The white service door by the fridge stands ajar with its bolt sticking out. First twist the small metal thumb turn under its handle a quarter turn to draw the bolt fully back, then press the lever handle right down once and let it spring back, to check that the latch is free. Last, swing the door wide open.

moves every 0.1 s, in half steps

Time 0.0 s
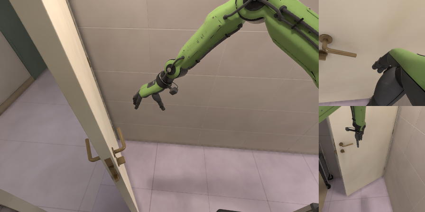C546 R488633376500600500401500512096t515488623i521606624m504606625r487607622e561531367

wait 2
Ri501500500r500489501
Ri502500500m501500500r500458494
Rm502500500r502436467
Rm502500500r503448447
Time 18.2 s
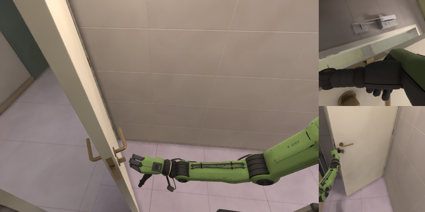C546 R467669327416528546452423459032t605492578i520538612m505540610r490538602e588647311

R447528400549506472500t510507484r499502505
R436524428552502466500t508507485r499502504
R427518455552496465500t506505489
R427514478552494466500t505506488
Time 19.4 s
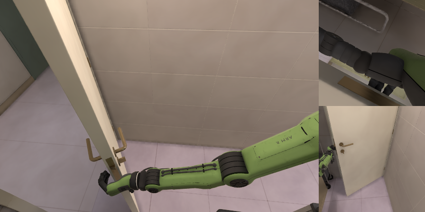C546 R442677320426522564436506424013t623512537i520538612m505540610r489540608e559632307

hold
R500500500500500500500
hold
R503500499
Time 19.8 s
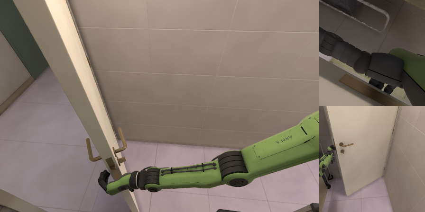C546 R442677320426522564436506424013t623512537i520538612m505540610r489540608e559632307

R511502504499502502500
R524506509498502506500
R538514517496504509500
R553520523496506511500i500497498
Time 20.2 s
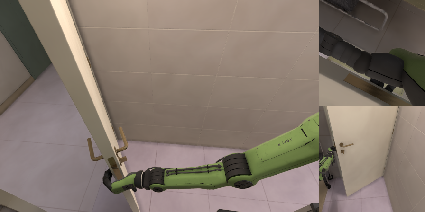C546 R447678322427519565434501425015t623512537i520542614m505542611r489541609e564636307

R573528533493506512500i500493495m500497497r501498500
R588530543492508514500i500490493m500495496r501497500
R605532556492508516500i498489492m500494495r501496499
R618532567493506517500i497490492r501496498
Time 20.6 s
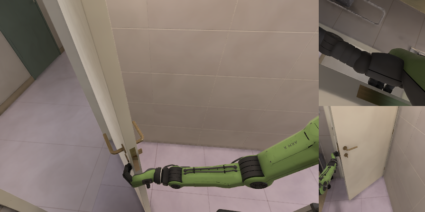C546 R466684332428515568430490429010t623512537i519535610m505538608r490538609e581645310

R619530574495504513500i497493494r500499499
R612526576496502511500i499498498m501501501r500502500
R605522577497500507500i502506504m500503503
R599518577498498506500i503508506m500504503
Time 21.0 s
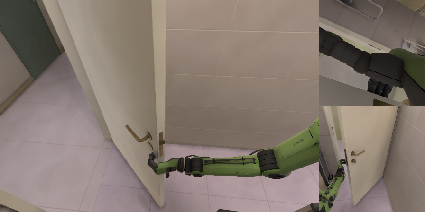C546 R490689347428513568431484430009t623511537i519534608m505538608r490539608e603650319

R593516577501496503500
R586516576504494501500
R580514576504494500500
R578512575503492497500
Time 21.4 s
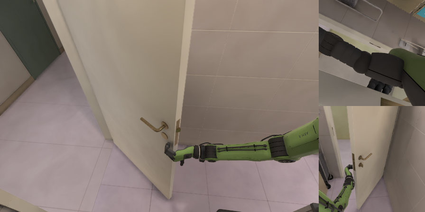C546 R507691361425512565434484427012t623512537i520538611m505540609r490540608e618647333

R574510576504492495500
R569510576505492493500
R565508577505494491500m500499500r500498498
R560506577505494491500r500497498
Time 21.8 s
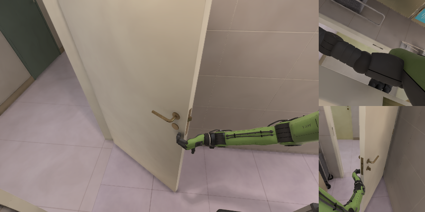C546 R524693379422514561438491422012t623511537i520538612m505540609r490540608e627641346

R557504576505494491500r501497498
R554504572504496491500r500498499
R548502570504498491500r500499500
R546502569504500491500r500501501
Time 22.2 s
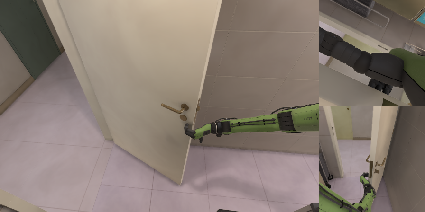C546 R535693394421517559440497420012t623511537i520538612m505540610r490539607e631634356

R542500568502500490500r500502502
R539498566502502490500r499503502
R536498563502504490500
R532498562502504490500i500499501r500501500
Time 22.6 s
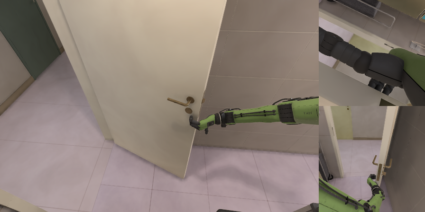C546 R544693408424523560439503421012t623511537i520538612m505540610r489541610e632628363

R529496558499506491500r500499499
R526494555499506491500i500498500
R524494554501508492500i500498499
R523496552500508494500i500499498
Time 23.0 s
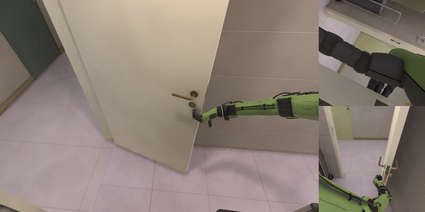C546 R550692420428527564435507424012t623511537i520538613m505539610r489540609e632624367

R522496549500508494500i500499497
R519494544500508494500i500500497
R518496541500508496500
R517496539500510496500i500501500
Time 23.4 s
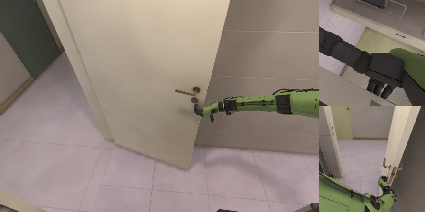C546 R554691429433530568431509428012t623511537i520538610m505540610r489540609e630622370

R516494536500510496500i500501502
R515494534500508496500i500500503m500500499
R512494530499508497500i500500502
R511494528499508497500
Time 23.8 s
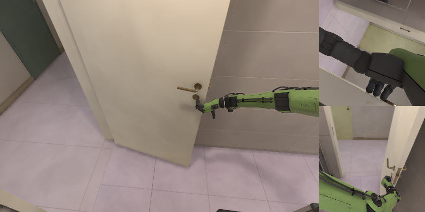C546 R558690436438533572427510432013t623511537i520538613m505540609r489540608e629621372

R510494525499508497500i500499498
R508494523501506498500i500499499m500500501
R505494519500506500500
R505496515r500500501
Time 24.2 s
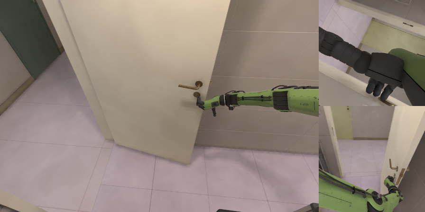C546 R560689441442533574424511436012t623511537i520538612m505540610r490540608e627620373

R502496511501504498500r500501502
R503498510
R502498507500502500500r500503503
Rr500504503
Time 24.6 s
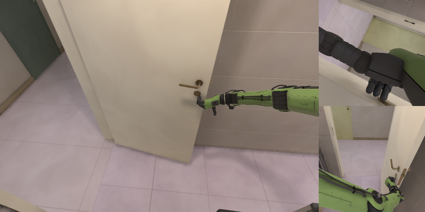C546 R561689443444533576423511438012t623511537i520537612m505540610r490539608e626620373

R497498501r500505503
Rr499505503
Rr499500499
Rr500498498
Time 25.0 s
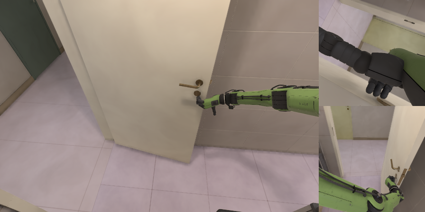C546 R560689443444533576423511437012t623511537i520537612m505540610r489543610e626620373

Rr501497498
hold
R501500496498498499500
R506500490498496499500
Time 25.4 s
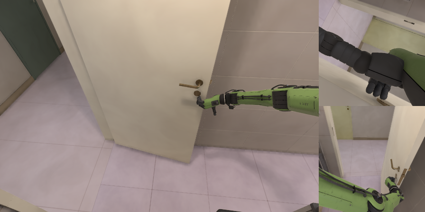C546 R560689443443534575423511437012t623512537i520537612m505539610r490541609e627619373

R513502477500490500500
R521502463500482500500
R528504451497478501500
R533502442497474503500
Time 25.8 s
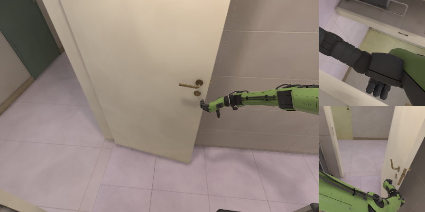C546 R565690434433534566432510427012t623512537i520537612m505539610r490541609e631618373

R534502440495474502500
R532500444495478502500
R524500456497482503500
R516500470497488501500
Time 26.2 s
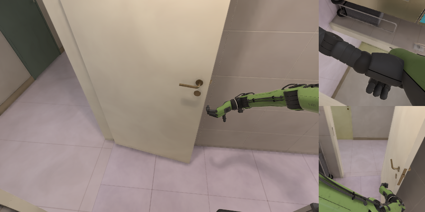C546 R570690423424535555444506418012t623511537i520537612m505539610r490541609e638617372

R508498484497494501500
hold
hold
hold
Ri501514508m499514510r499514509
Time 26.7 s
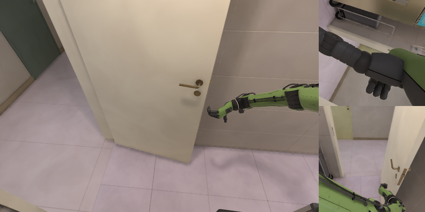C546 R571690422423535553445505416012t623512537i520538612m505540610r490541609e639616372

Ri500515509
Ri500515508m500514509r499515508
Ri500516506m500516508r499516506
Ri500517505m500516506r500517505
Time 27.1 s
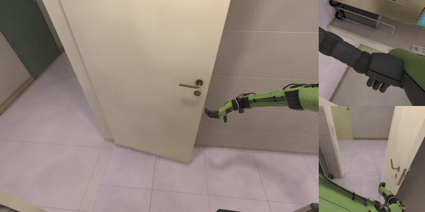C546 R571690422423535553445505416030t623511537i520556622m505557622r489558619e638616372

Ri500517504m500515504r500517504
Ri500518503m500513502r500516502
Ri500518501m500513501r499515501
Ri501517500m500513500r499514499
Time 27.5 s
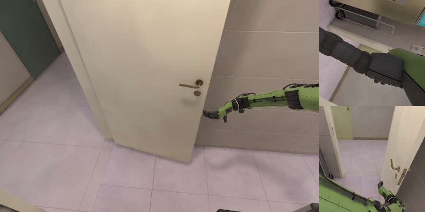C546 R571690422423535553445505416053t623512537i520582626m505578626r488582624e638616372

Ri501514499m500513500r499513498
Rm499513499r499510498
hold
hold
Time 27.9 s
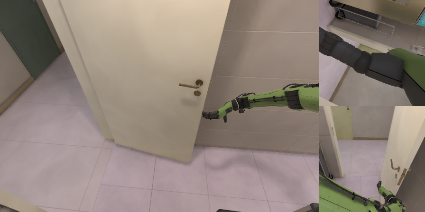C546 R571690422423535553445505416066t623512537i521593626m504592625r487594621e638616372

Rm500502500
hold
hold
hold
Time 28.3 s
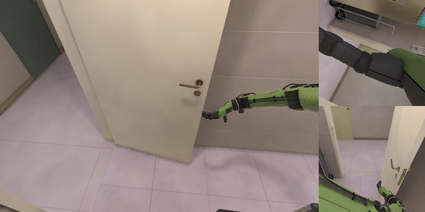C546 R571690422423535553445505416066t623512537i521593626m504593626r487594621e638616372

hold
hold
hold
hold
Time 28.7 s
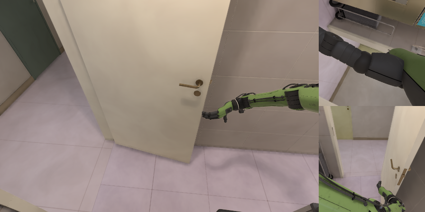C546 R571690422423535553445505416066t623512537i521593626m504593626r487594621e638616372

done
